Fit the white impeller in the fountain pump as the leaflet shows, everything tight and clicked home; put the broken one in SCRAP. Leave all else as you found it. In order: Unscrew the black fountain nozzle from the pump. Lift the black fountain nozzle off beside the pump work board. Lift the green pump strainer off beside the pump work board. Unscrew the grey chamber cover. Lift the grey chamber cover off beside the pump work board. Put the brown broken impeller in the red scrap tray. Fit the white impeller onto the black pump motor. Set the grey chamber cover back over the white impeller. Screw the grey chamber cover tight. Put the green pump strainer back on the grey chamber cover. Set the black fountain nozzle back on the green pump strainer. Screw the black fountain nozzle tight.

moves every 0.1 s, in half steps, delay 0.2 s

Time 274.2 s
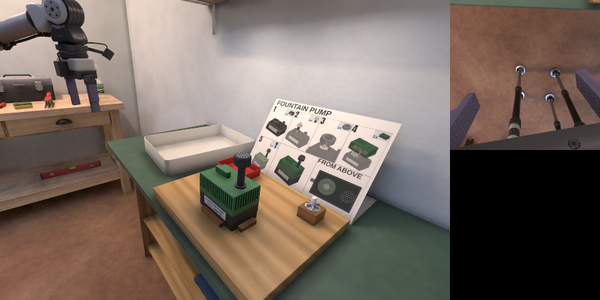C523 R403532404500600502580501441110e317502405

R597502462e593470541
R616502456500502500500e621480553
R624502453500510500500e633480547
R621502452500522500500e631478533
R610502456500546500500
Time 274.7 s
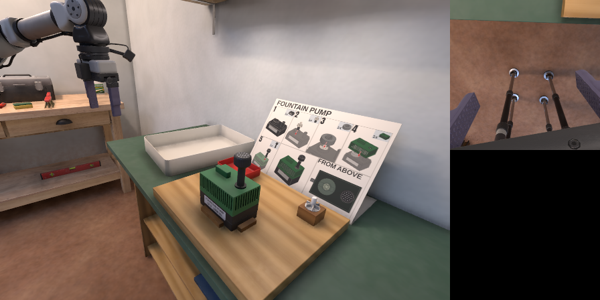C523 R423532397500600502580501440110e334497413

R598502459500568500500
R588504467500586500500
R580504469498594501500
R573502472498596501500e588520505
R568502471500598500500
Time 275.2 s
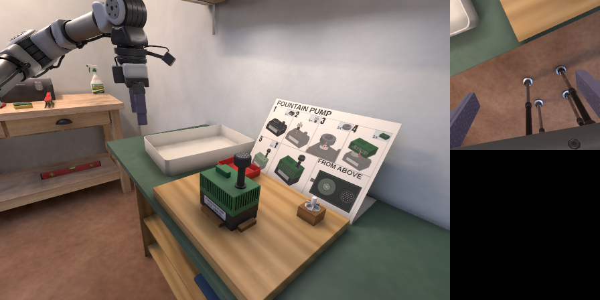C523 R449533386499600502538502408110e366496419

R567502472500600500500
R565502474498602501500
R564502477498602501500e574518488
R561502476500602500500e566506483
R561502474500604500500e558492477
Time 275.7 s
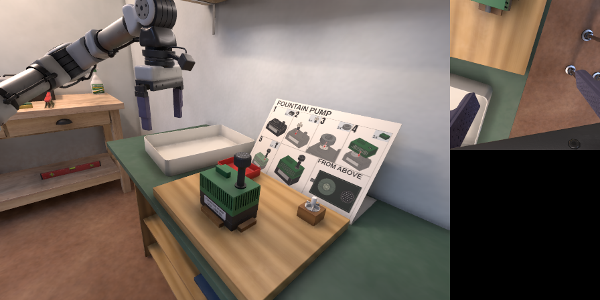C523 R466533379500600501452500412110e389503420

R563502475500604500500e560502476
R563504475500602500500e563506473
R563506475500602500500e558498470
R565508474500602500500e557500469
R567508474500600500500
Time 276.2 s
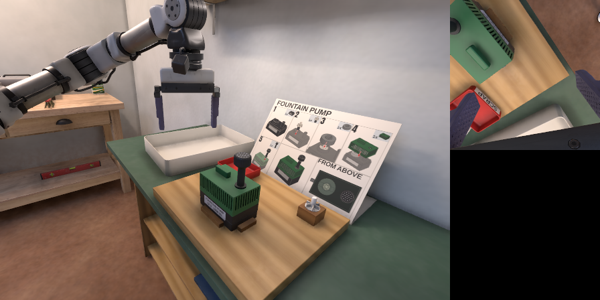C523 R482534373500600501401500484110e405504414

R568514471500598500500
R572516470498596501500e562504457
R578516468500588500500e561496448
R580514469500578500500e563502443
R571516472500558500500
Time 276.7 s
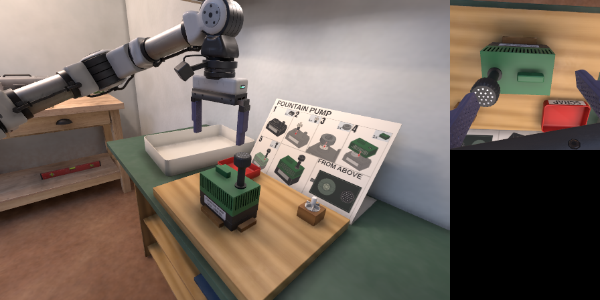C523 R498537366500600500419500559110e421506405

R554514478500536500500
R530508488501516497500
hold
hold
R499500503500500500500
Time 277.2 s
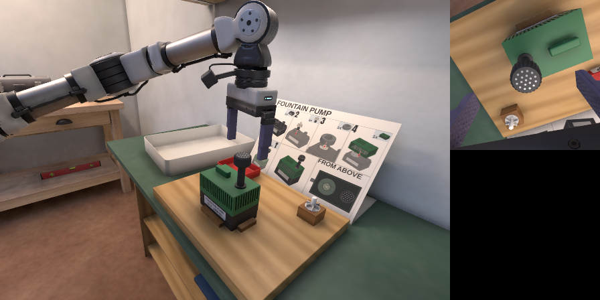C523 R514540360499600500452500588110e434507393

R500500500
hold
R500504500500500500460
R496530499500506500460
R494558500500514500460
R494570500500516500500
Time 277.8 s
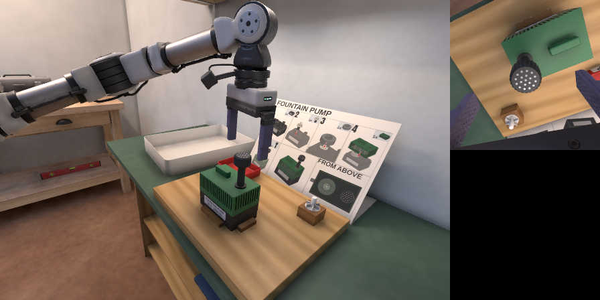C523 R514541360500600500453500588110e434507393

R496564501500514500460
R499540498500508500464
R500514500500504500500
R500500500
hold
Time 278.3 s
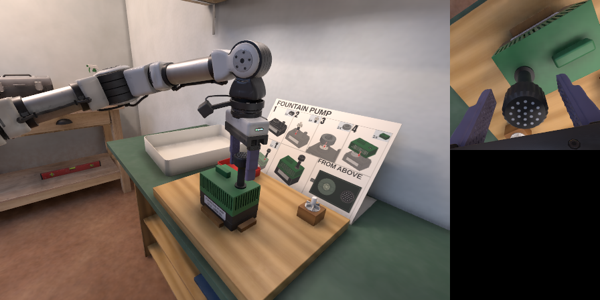C523 R512554360500600500463500593070e432514397

hold
hold
R500500500500500500460
R500502500500500500460
R500502500500500500460
R500502500500500500490
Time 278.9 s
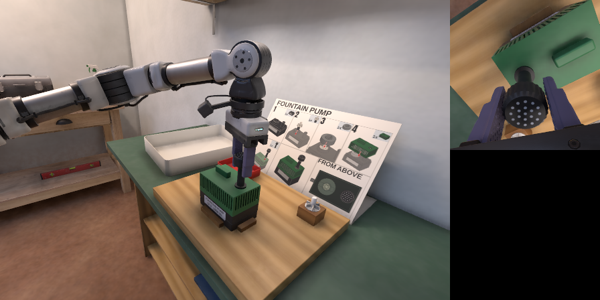C523 R512554360500600500463500593040e432514397

R500502500500474500490
R500502500500428500490
R500502500499392498500
R500502500499376498500
R500502500499374498500
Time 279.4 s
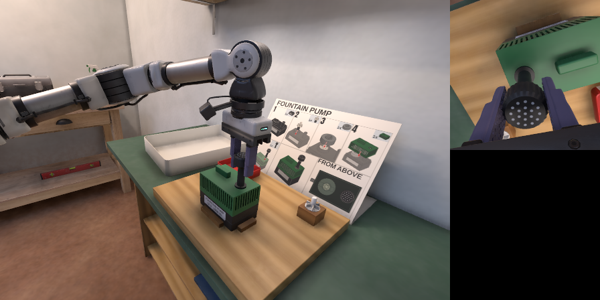C523 R512554360500600500436500577039e432514397

R500502500499376498500
R500502500501376497500
R500502500501376497500
R500500500501376497500
R501500502501376497500
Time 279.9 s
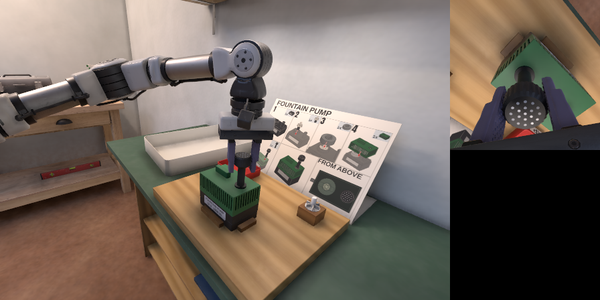C523 R513554360499600500401499490039e432510397

R500500500501376497500
R500500500503376497500
R500500500503376497500
R501500502504376499500
R501500502504378499500
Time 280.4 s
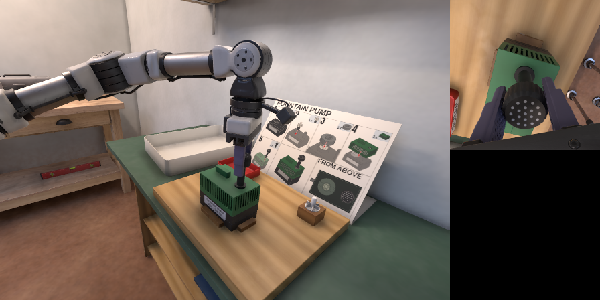C523 R513554360500600499474499404039e431506396

R498500501504378499500e497490497
R498500501504376499500e499496498
R498500501503376501500
R500500500503376501500e503500497
R500500500503376501500
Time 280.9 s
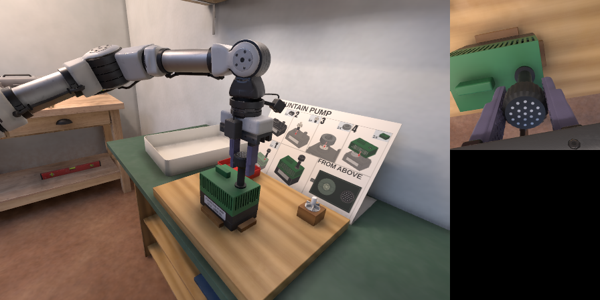C523 R513554360501600499573499432039e429503396

R500500500501376502500e501494496
R500500500500378500500e501498497
R500500500500404500500e503508501
R500500500500448500500
hold
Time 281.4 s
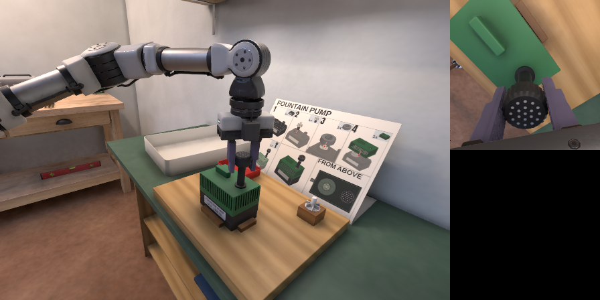C523 R513554360501600500597500523039e429502395

hold
hold
R500500500500500500510
hold
hold
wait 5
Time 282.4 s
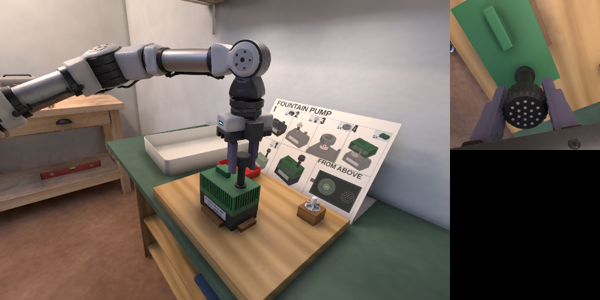C523 R513554360500600500590500544045e429503395

R500500500501526502500
R500500500501572502500
R499502498500608500500
R500502500500622500500
R500500500500624500500
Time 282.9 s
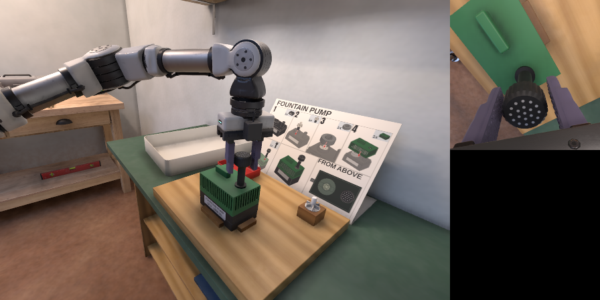C523 R513554360500600500597500524049e430504395

R500500500501624502500
R500500500501624502500
R500500500500624500500e508522504
R500500500500622500500
R500500500500622500500
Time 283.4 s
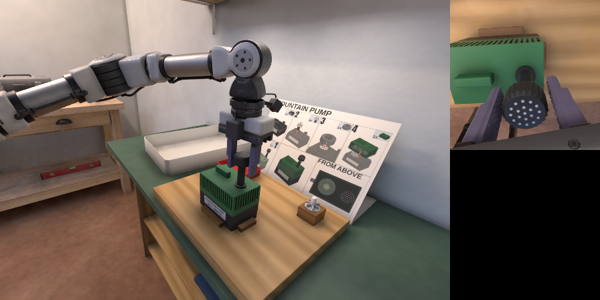C523 R513554360500600500566500425049e431508396

R500500500501624502500
R500500500501624502500
R500502500501622502500
R500502500499622503500
R500500500498624501500
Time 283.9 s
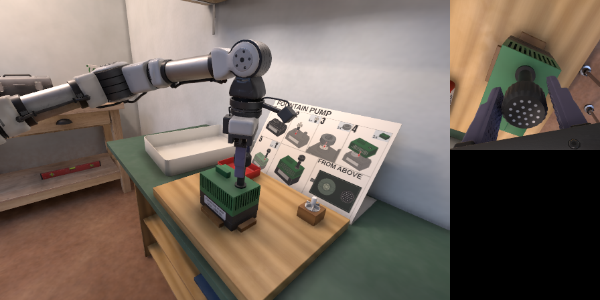C523 R513554360500600500465500407049e432512397

R500500500500624500500
R500500500500624500500e499490498
R499500498501624502500
R500498500501622502500
R500500500501622502500
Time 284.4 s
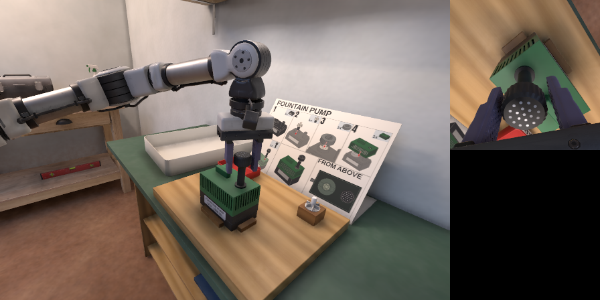C523 R513554360500600500401500488049e432514397

R500500500500622500500
R500502500498624501500e500494500
R500500500501598502500
R500498500500552500500
R500500500
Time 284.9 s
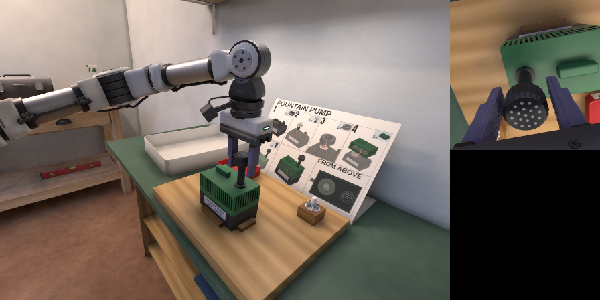C523 R512554360500600500434500575049e432515398

hold
hold
R500500500500498500460
R500500500500500500460
R501500502500500500460
hold
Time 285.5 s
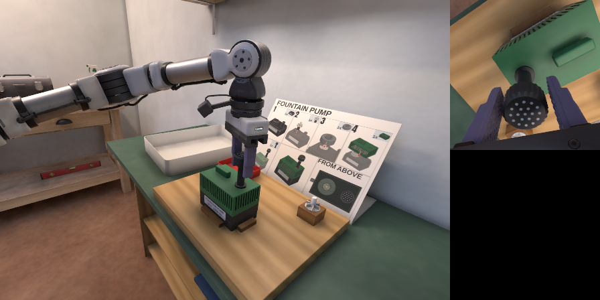C523 R513554360500600500463500593049e432514398

R498500501501500502460
hold
R498500501500474500500
R498500501500428500500
R500500500500392500500e495480497
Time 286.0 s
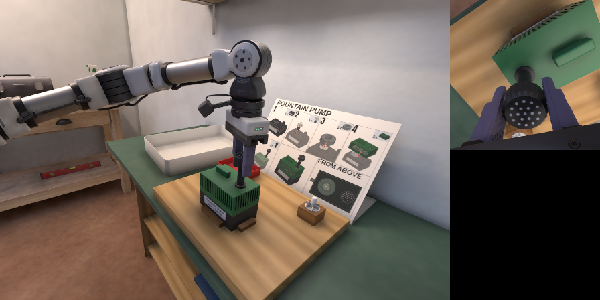C523 R513554360500600500463500593039e432514397

R501500502502378499500
R501500502502376499500
R501500502502376499500
R501500502501376497500
R501500502501376497500
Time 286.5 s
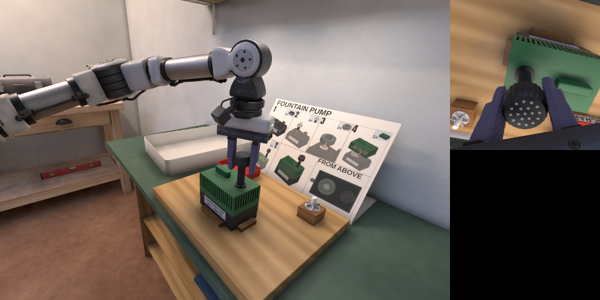C523 R513554360500600500406500533039e431510397

R501500502501376497500
R501500502501376497500
R501500502501376497500
R501500502501376497500
R501500502502378499500
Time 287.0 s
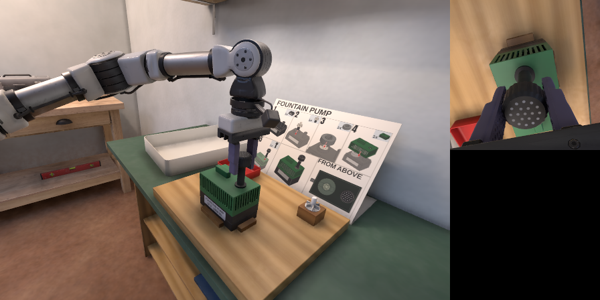C523 R512554360500600499428499431039e430506396

R501500502502378499500e497492499
R501500502504376499500
R501500502504376499500e497490497
R501500502502376499500e500502500
R501500502502376499500
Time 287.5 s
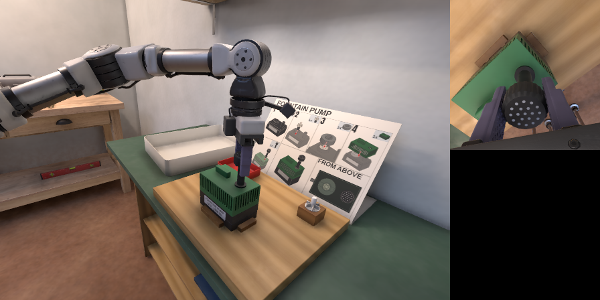C523 R513554360500600499527499404039e429503395

R499500503502376499500e499490496
R499500503502376499500e503504501
R501500502502378499500
R501498502500378500500
R501498502500402500500
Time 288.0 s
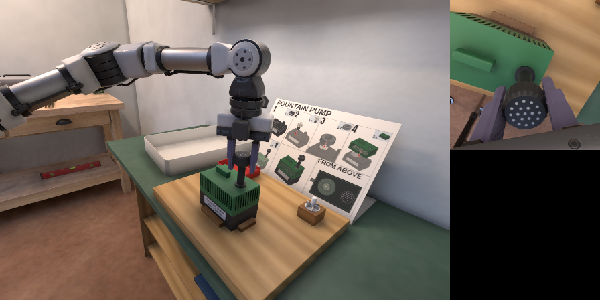C523 R513554360500600500598500480039e429502395

R500498500500448500500
hold
hold
hold
R500500500500500500510
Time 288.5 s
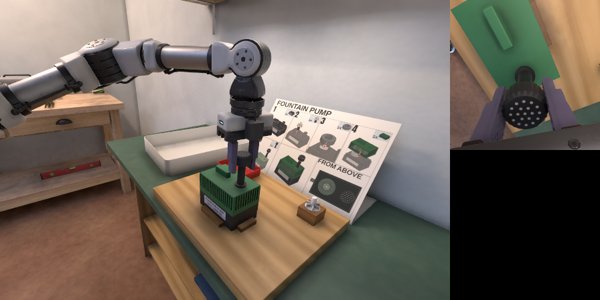C523 R513554360500600500590500544039e429500394

hold
hold
hold
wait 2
R500500500500526500500
R500500500500572500500
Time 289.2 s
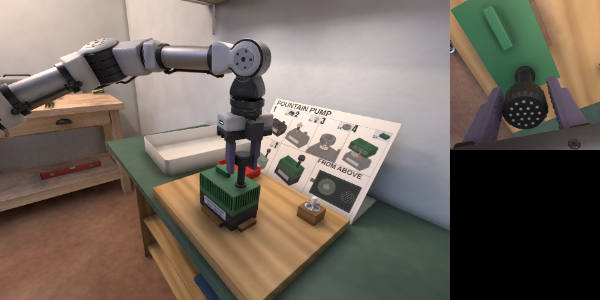C523 R513554360500600500590500544049e429500394

R500500500500608500500
R498500501501622502500
R500500500501624502500
R500502500500622500500e505528509
R500500500500622500500
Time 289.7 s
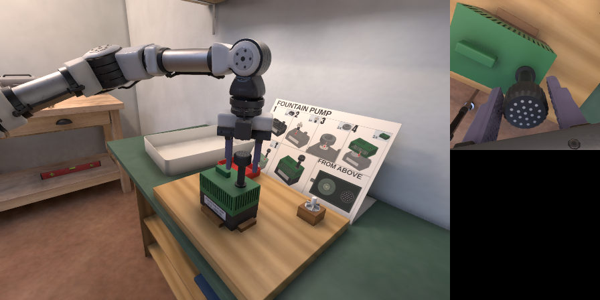C523 R512554360500600500596500470049e430503395

R498500501500624500500
R500500500500624500500
R500502500501624502500
R500500500501622502500
R502500499500622500500
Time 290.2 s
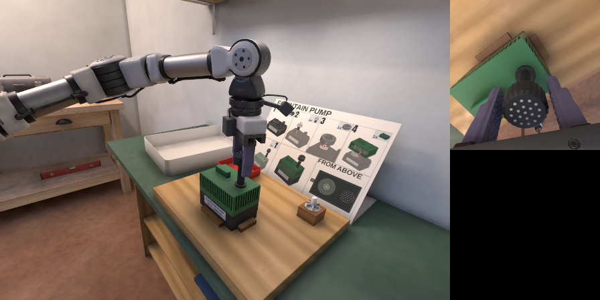C523 R512554360501600500529500404049e431509397

R500500500500624500500
R500500500501624502500
R500500500501624502500
R500502500499622503500
R500500500499622503500
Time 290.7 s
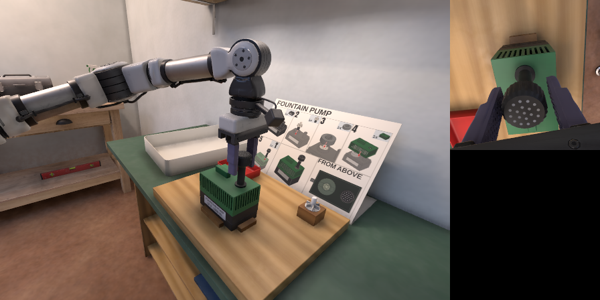C523 R512554360500600500421500438049e432512397

R500500500500624500500
R499500498500624500500e498494501
R500500500500624500500
R500500500501622502500
R500502500501622502500
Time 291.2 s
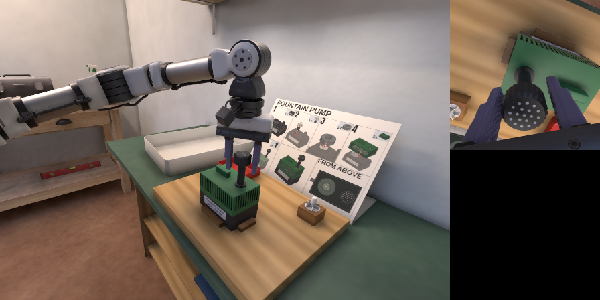C523 R512554360500600500409500541049e432514398

R500500500500598500500
R500500500500552500500
hold
hold
hold
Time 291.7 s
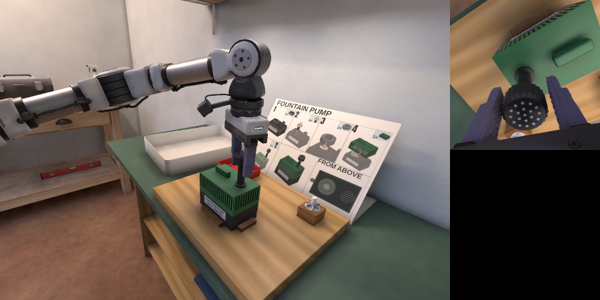C523 R512554360500600500463500593049e432515398

R500498500500500500460
R500498500500500500460
R502498499500500500460
hold
R500500500
R500500500500500500490
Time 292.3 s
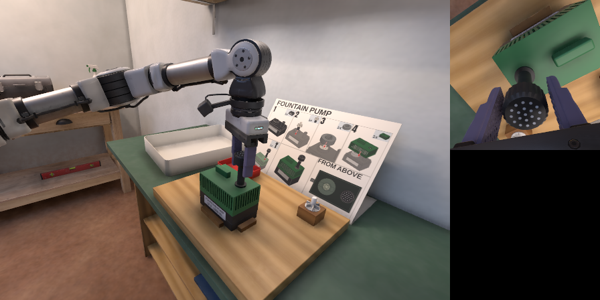C523 R513554360500600500463500593048e433515397

R500500500500474500490
R500500500500428500490
R500500500500392500500
R500500500499378498500
R500500500499376498500
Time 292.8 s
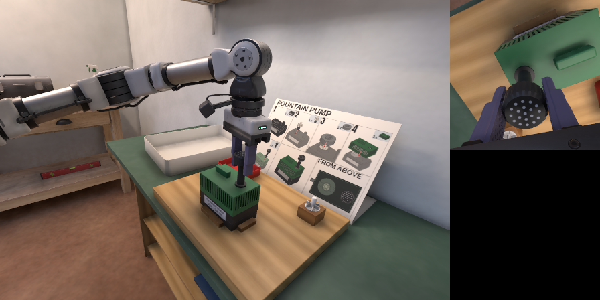C523 R513554360500600500444500583039e433515397

R500500500499376498500
R500500500501376497500
R500500500501378497500
R500498500501378497500
R500498500501376497500
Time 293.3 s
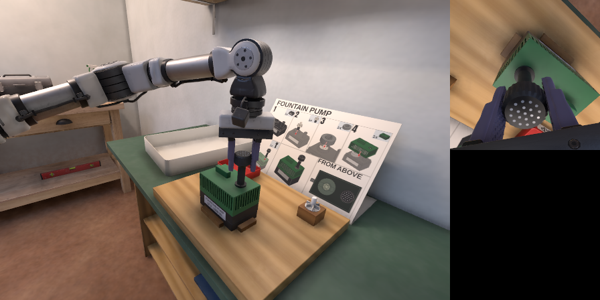C523 R513554360499600500401499489039e432511397

R500498500501376497500
R500498500501376497500
R500498500503376497500
R501498502504376499500
R501498502504378499500
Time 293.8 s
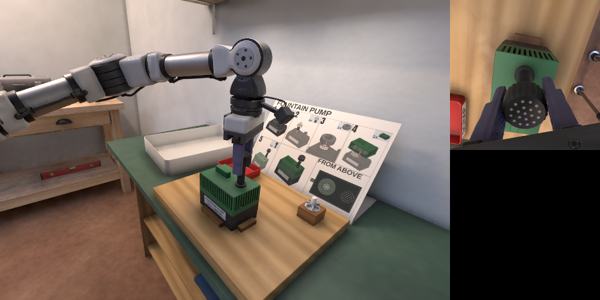C523 R513554360499600499463499407039e431507396

R501498502504378499500
R501498502504376499500
R500498500502376499500e501494496
R500498500503376501500
R500498500503376501500e503502497
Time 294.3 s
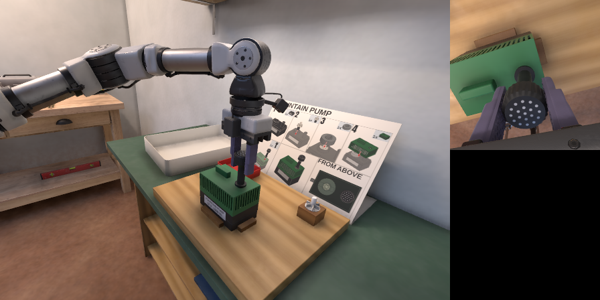C523 R513554360500600499565499424039e429502395

R500498500502376499500e502502499
R500498500500378500500
R500498500500404500500
R500498500500448500500
hold
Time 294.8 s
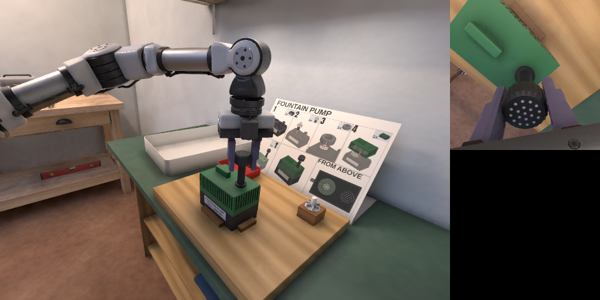C523 R513553360500600500597500523039e429502395

hold
hold
R500498500500500500510
hold
hold
hold
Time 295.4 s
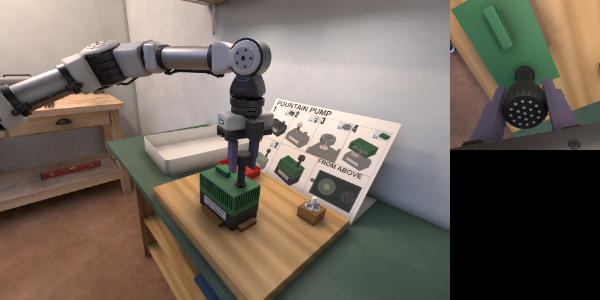C523 R513553360500600500590500544039e429501395

R500502500500526500500
R500502500501572502500
R498500501501610502500
R500500500500622500500
R500502500500624500500
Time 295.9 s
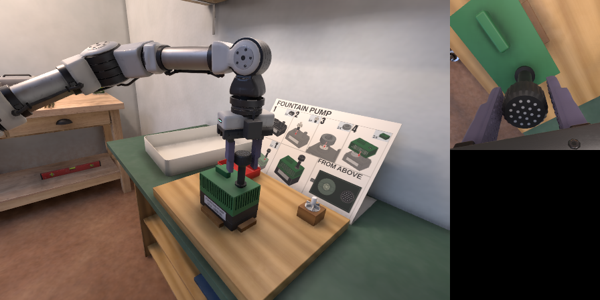C523 R513553360500600500594500533049e429502395

R500500500500624500500
R500500500501624502500
R500500500501622502500
R500500500500622500500
R500500500500622500500
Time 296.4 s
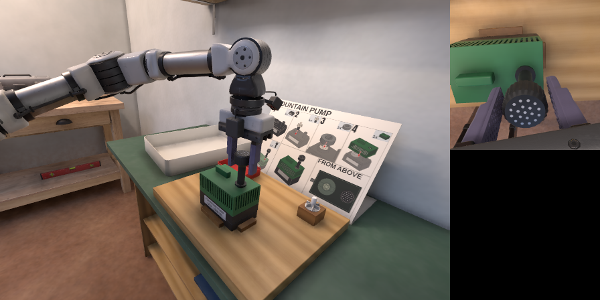C523 R513553360500600500566500425049e430507396

R500500500501624502500
R500500500501624502500
R500502500499624503500
R500500500498622501500
R500500500500622500500
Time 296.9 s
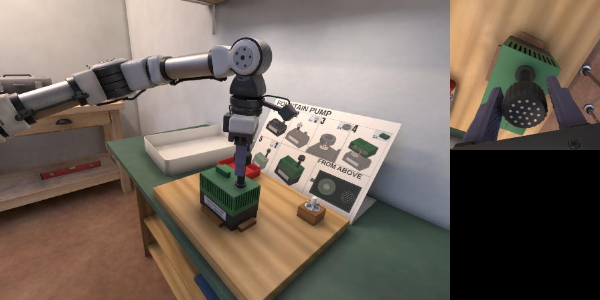C523 R513553360500600500465500406049e432511397

R500502500500624500500
R500500500501624502500
R500500500501624502500e501498497
R500500500501622502500
R500500500500622500500
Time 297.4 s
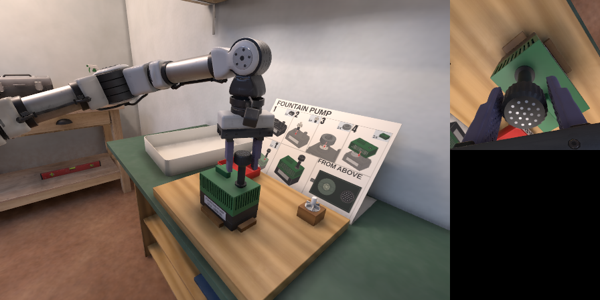C523 R513553360500600500403500477049e432514397

R500500500500624500500
R500502500501624502500
R500500500501598502500
R500500500500550500500
R500500500500514500500
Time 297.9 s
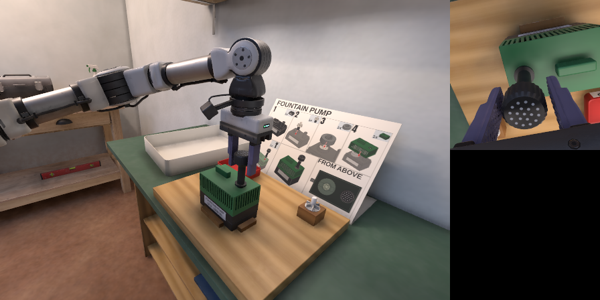C523 R513553360500600500443500582049e433515397

hold
hold
R500500500500500500460
R500500500500500500460
R499500498500500500460
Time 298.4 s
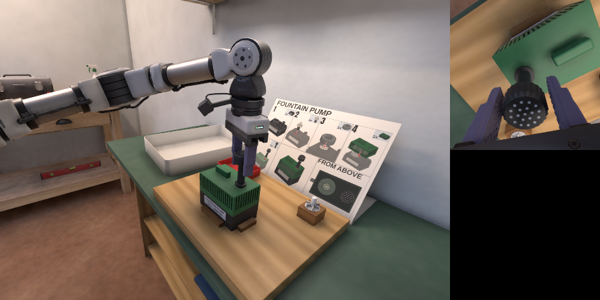C523 R513553360500600500463500593049e433516397

hold
R500500500500500500490
R500500500500500500490
R500500500500474500490
R500500500500428500500
R500500500499392498500
